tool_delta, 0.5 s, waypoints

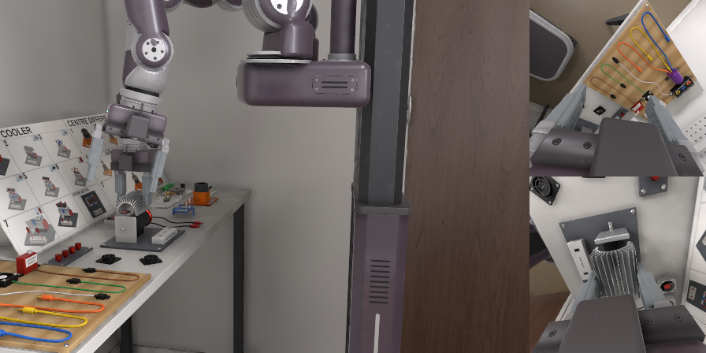R -310 301 1258, -1 100 -1, -98 -1 19, 55. L -242 180 902, -24 97 -7, -91 -25 -34, 94. Base. Camera 1159, 0 19 98, 100 -1 0

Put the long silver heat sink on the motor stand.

R503500510500500500490 L500500500500500500500 B500500500
